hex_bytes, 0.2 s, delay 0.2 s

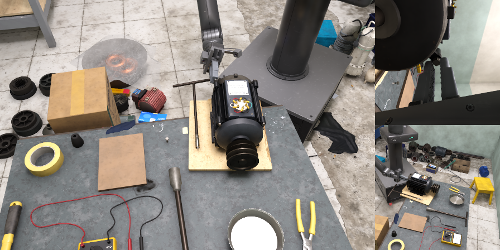R 80 713 772, -2 0 -100, 24 -97 -1, 11. Camera 871, -1 78 62, 100 1 0

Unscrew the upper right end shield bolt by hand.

8078187FC7FD7F63C3EF3
